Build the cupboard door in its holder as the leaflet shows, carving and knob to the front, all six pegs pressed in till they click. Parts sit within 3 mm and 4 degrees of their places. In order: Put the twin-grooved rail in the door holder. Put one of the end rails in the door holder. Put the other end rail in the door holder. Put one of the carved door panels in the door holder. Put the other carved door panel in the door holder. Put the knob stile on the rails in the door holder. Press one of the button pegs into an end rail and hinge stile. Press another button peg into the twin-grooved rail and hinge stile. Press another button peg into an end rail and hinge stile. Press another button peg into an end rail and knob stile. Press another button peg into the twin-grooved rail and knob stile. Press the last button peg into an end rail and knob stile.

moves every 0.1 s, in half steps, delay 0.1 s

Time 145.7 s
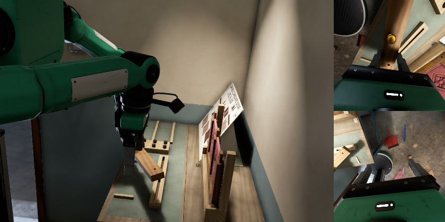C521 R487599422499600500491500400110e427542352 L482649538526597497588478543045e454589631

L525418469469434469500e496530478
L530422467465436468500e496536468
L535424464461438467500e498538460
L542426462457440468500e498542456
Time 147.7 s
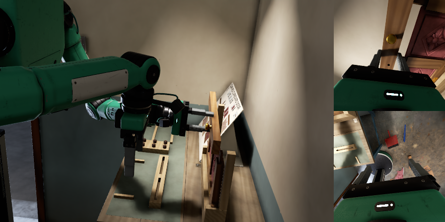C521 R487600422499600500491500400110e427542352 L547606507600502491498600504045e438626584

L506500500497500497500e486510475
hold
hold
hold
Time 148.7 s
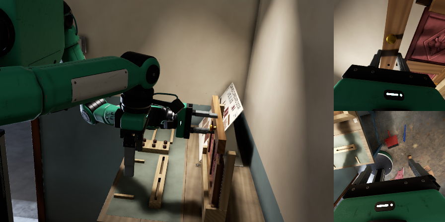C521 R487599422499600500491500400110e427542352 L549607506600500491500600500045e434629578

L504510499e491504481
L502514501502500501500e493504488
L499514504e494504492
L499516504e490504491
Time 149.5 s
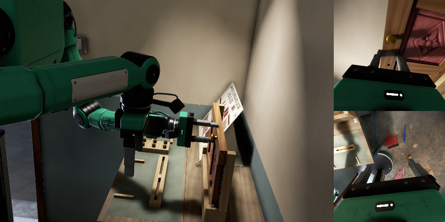C521 R487599422499600500491500400110e427542352 L551615505600501491499600501045e428631572

L497512503e484506481
L499504504e486504482
L499504504500500500500e490502483
Le494502490
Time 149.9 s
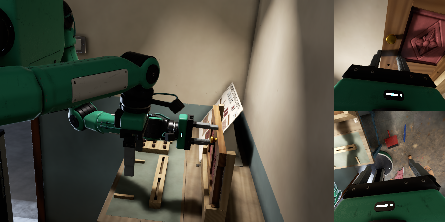C521 R487599422499600500491500400110e427542352 L551617505600500491500600501045e424632567

hold
hold
hold
L499504504499500502515
hold
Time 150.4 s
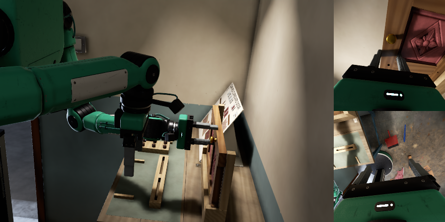C521 R487599422499600500491500400110e427542352 L551617505600500491500600501045e423633566

hold
L498498501
hold
L496498501
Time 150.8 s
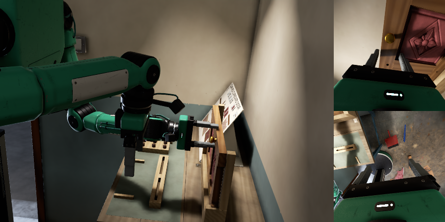C521 R487599422499600500491500400110e427542352 L551618506600501491499600501060e423633566

L493498502
L488498505504500501500
L481500509508500502472
L474502513517502505500
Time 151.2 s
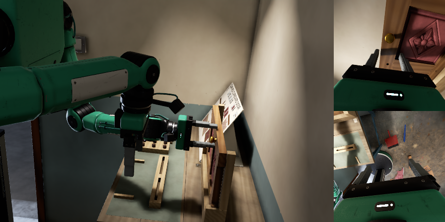C521 R487599422499600500491500400110e427542352 L550618506600501491499600502060e423633567

L468506520528504510500
L465512530544506514500e513492572
L465518536559510518500e530482589
L469522543571514521500e543470599
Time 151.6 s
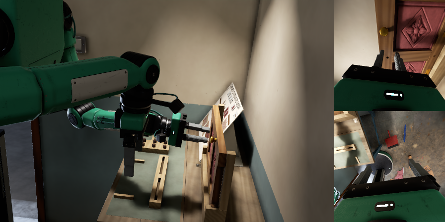C521 R487599422499600500491500400110e427542352 L543619510599510490492597524032e422633577

L475524547577518523500e554460600
L476526549578524526500e558450599
L478528552578528525500e561442594
L479528552578534525500e561434589
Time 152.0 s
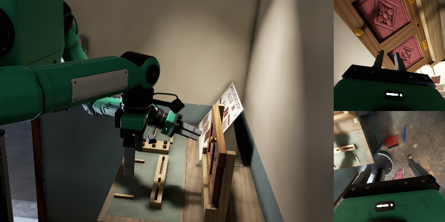C521 R487599422499600500491500400110e427542352 L537625520594534489485566573032e432625599

L479528554576538527500e559428580
L479528552572542526500e553424572
L479528552569548527500e548424567
L481528553565552528500e544422560
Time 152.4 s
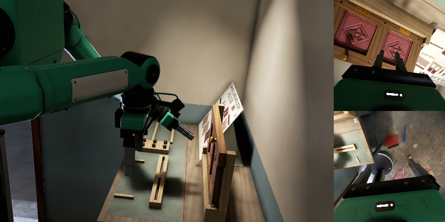C521 R487599422499600500491500400110e427542352 L533632531582557490503513599032e444609618

L479528552561556527500e539422554
L479528552557560526500
L480528551553562527500
L480526551548566528500
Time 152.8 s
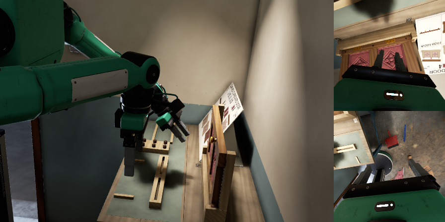C521 R487599422499600500491500400110e427542352 L528639543564577491546472584032e451593630

L479526552546570529500
L479528552542572530500
L478528552536574528500
L478526552531576529500
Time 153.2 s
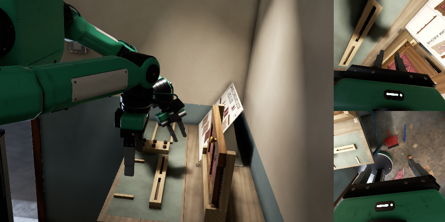C521 R487599422499600500491500400110e427542352 L524645554541591493586464536032e456580637

L478526550527578530500
L478526550521580531500
L478526550515580529500
L478526550510580530500
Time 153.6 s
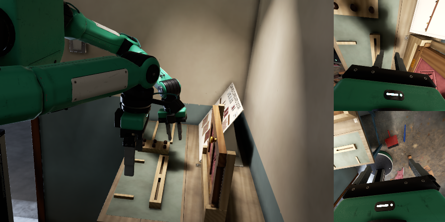C521 R487599422499600500491500400110e427542352 L519652565515599496595485474032e458572640

L477526552506582533500
L478524550499582533500e515490492
L479526548493580531500e516496488
L481528547490578530500e515506483
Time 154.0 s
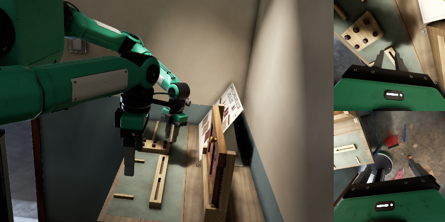C521 R487599422499600500491500400110e427542352 L514658577488599499563507422032e460569639

L479528546488574530500e516512479
L480526542486562527500e516512479
L484524535485550523500
L491520526489536516500
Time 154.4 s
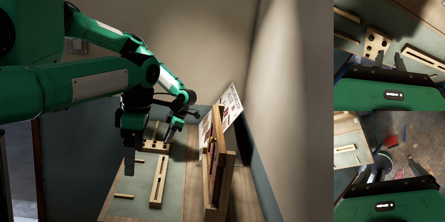C521 R487599422499600500491500400110e427542352 L510664587466594502511506401032e463571636

L493514519494524509500
L495508511497512503500
L496504507499504502500
hold
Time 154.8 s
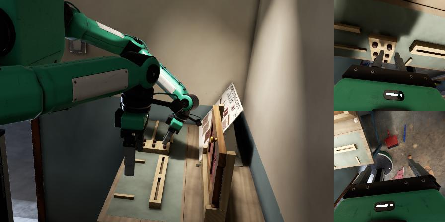C521 R487599422499600500491500400110e427542352 L509668591458591504491500400032e464573634

L498498499
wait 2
L498500499
L498502501
L498508501
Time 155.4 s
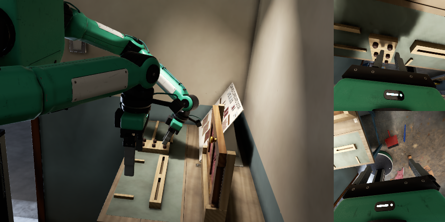C521 R487599422499600500491500400110e427542352 L509668591458590504491500400032e464573633

L498516501
L498518499
L498516499
L498512499
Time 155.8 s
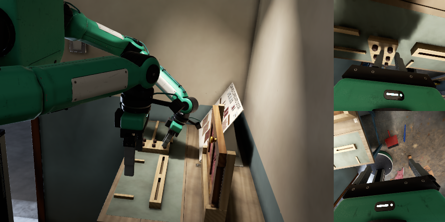C521 R487599422499600500491500400110e427542352 L509671592458590504491500400032e464574632

L498506499501500498468
hold
hold
hold
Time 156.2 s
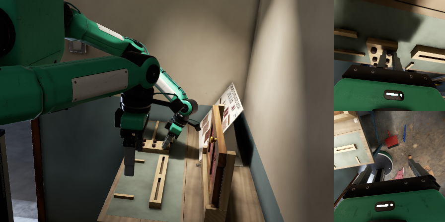C521 R487599422499600500491500400110e427542352 L509673592458591504491500400016e464575632

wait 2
L498494499
L498490501
L498486501
L498478499
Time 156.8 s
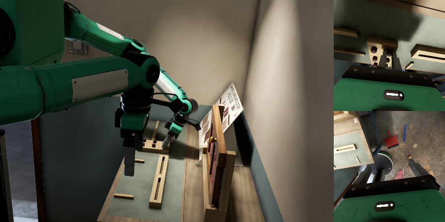C521 R487599422499600500491500400110e427542352 L509673592458591504491501400015e464575632

L499472498
L500466494501500498500
L500464484500500494500
L503466466497500487500
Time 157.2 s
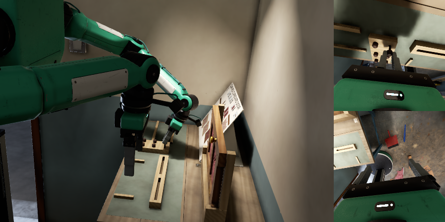C521 R487599422499600500491500400110e427542352 L509667591459591504491501400015e463572634

L508470446498500479500e505484504
L513476423498500470500
L517484401496500462500
L521492385496500455500
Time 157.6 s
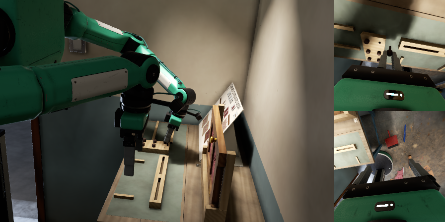C521 R487599422499600500491500400110e427542352 L511661579474596503491501400015e464569636

L521498377496500453500
L522502373494500453500
L523502371493500450500
L524504374495500449500
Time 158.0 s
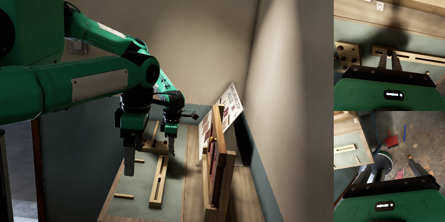C521 R487599422499600500491500400110e427542352 L517660552509600500491501400015e468574628

L524502374495500449500
L525502372495500449500
L527502373495500449500
L526504374495500449500
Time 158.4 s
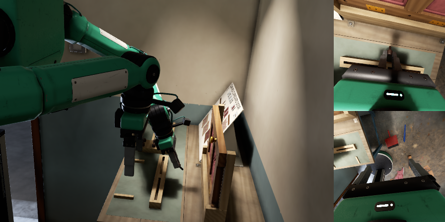C521 R487599422499600500491500400110e427542352 L522661524545589496491500400015e473585612

L527502377495500449500
L529502379495500451500
L529502386496500453500e498538379
L527502400497500460500
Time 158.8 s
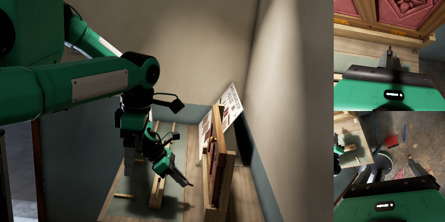C521 R487599422499600500491500400110e427542352 L529662496574566493491500400015e474597587

L525502418498500468500
L520502441500500477500
L514502462500500485500
L507502481500500492500
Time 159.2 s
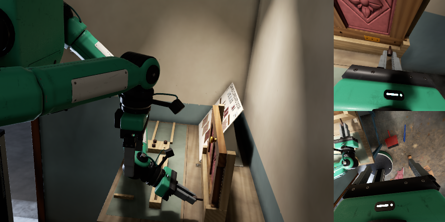C521 R487600422499600500491500400110e427542352 L535662476588546492491500400015e473602566

L504500495
hold
hold
hold
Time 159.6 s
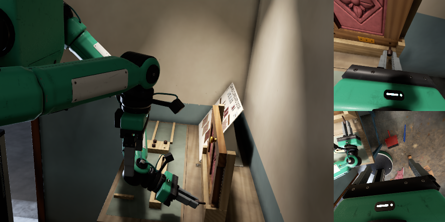C521 R487599422499600500491500400110e427542352 L536663473590543492491500400015e472603562

hold
hold
hold
L499498504
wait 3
L499498502
L502498501
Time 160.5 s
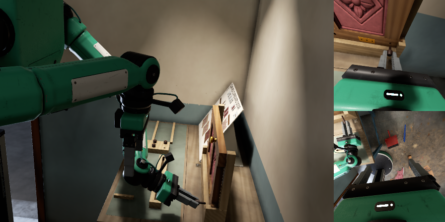C521 R487599422499600500491500400110e427542352 L536663473590543492491500400015e472603562

L504498499
L508498500499498498500
L510498501
L512500501
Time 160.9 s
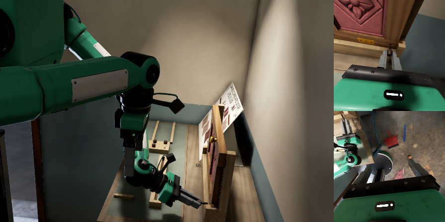C521 R487599422499600500491500400110e427542352 L538663473591542492492500400015e472603561

L514498502
L513498499
L515498500
L516498500
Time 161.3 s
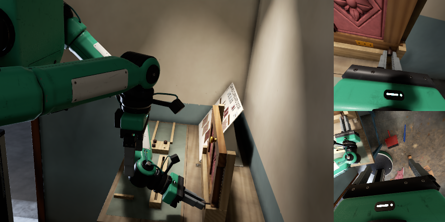C521 R487599422499600500491500400110e427542352 L541663473591542492492500400015e472602560

L518498501
L519498499
L518498501
L521498499
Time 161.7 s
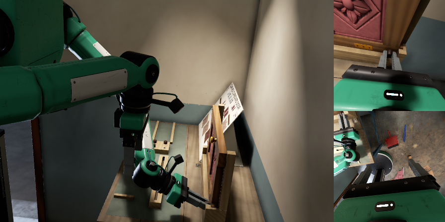C521 R487599422499600500491500400110e427542352 L544663473590542493492500400015e473601559

L516498500
hold
L514498502
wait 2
L506498502
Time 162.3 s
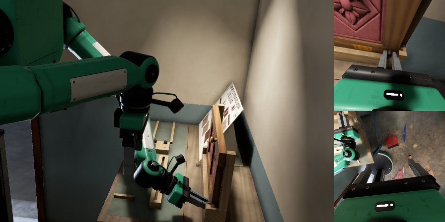C521 R487599422499600500491500400110e427542352 L545663472590542493492500400015e473601558

L499498502501500498510
L499498502501500498508
hold
hold
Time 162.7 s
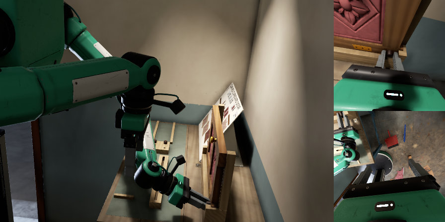C521 R488600422499600500491500400110e427542352 L545663472591542493492500400023e473601558

L497496503
L495496503
L495496503
L488494507499500502500
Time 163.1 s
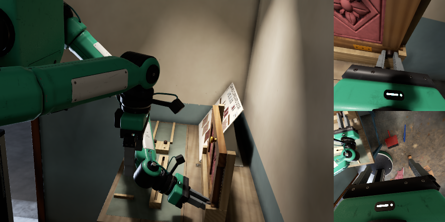C521 R487599422499600500491500400110e427542352 L545663472591541493492500400023e473601558

L480492513501500504509
L472490528502500509500e509492536
L463488544500500515500
L461490568502500523500
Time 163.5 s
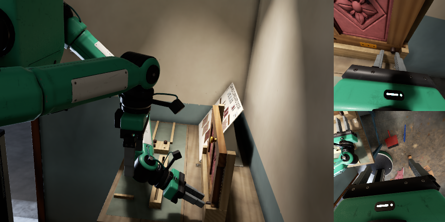C521 R487599422499600500491500400110e427542352 L540661477588546493492501400032e474601563

L459494588502500532500
L462498608502500538500
L463502620503500542500
L467504628504500545500e500452614
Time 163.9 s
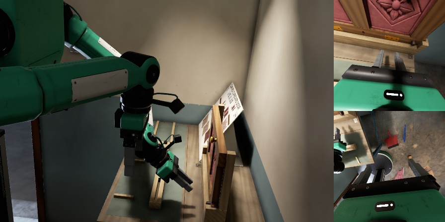C521 R487599422499600500491500400110e427542352 L531661497574567494492500400032e475597585

L470506631504500547500
L470506631504500547500
L470504631504500547500
L472504631504500547500
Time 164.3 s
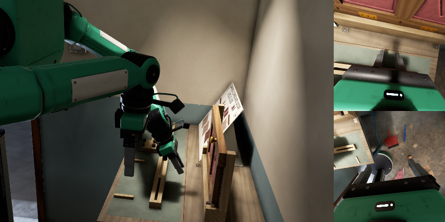C521 R487599422499600500491500400110e427542352 L525662525547588496491500400032e473587609

L472504631503500549500
L472506631503500549500
L472506631504500547500
L472506631504500547500
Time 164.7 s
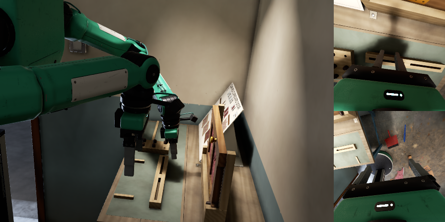C521 R487599422499600500491500400110e427542352 L519664554513599499491500400032e468576627

L474504632504500547500
L475506628504500545500
L477510622505500543500
L479512608505500536500
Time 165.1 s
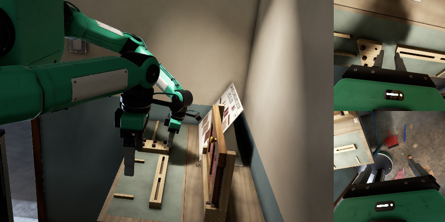C521 R487599422499600500491500400110e427542352 L513665583478598502491500400032e462570636

L482510590502500530500
L486508567503500519500e505500495
L492506545503502511500
L495504526500502506500
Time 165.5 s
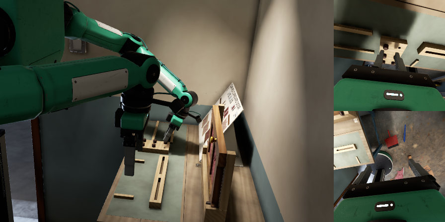C521 R487599422499600500491500400110e427542352 L510668601460591503491500400032e461570637

L495502509
L497500503
hold
L498498499
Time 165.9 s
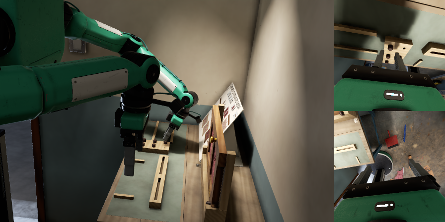C521 R487599422499600500491500400110e427542352 L510668603458591504491499400032e461570637

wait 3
L499498498
hold
L499498498
hold
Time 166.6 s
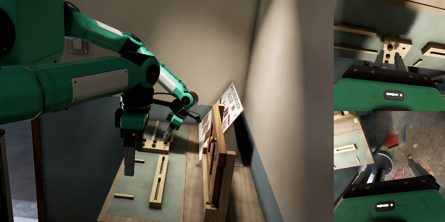C521 R487599422499600500491500400110e427542352 L510668603458591504491500400032e461570637

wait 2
L498500499
L498502501502500501500
L496508501
L496516501
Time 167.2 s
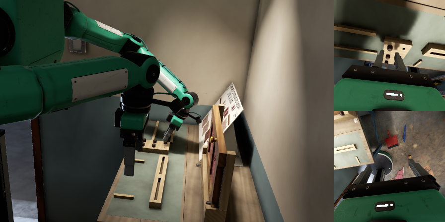C521 R487599422499600500491500400110e427542352 L510669603457590504491500400032e462571636

L498518501
L498516501
L498510499
L498504499501500498468
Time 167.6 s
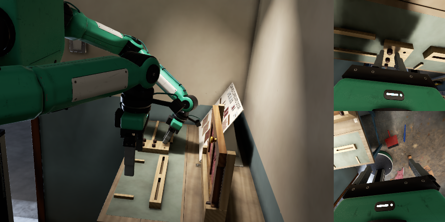C521 R487599422499600500491500400110e427542352 L510673603457590504491500400032e462573635

hold
hold
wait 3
L498496499
L498492499
